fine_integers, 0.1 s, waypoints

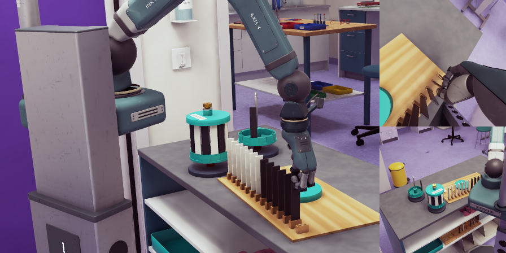R 246 -406 135, 29 52 -80, -39 -70 -60, 0, tips 17 48 120, 22 56 98, 4 59 103. Base. Camera -900 -1119 628, 71 65 -25, 66 -75 -6
24599,-40618,13501,-24296,6307,-2128,0,1718,4822,12010,2225,5632,9789,441,5906,10263,0,0,0

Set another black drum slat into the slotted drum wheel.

26473,-41896,14929,-24234,6476,-2160,0,1796,5400,11749,2207,5555,9801,445,5830,10299,29,0,4
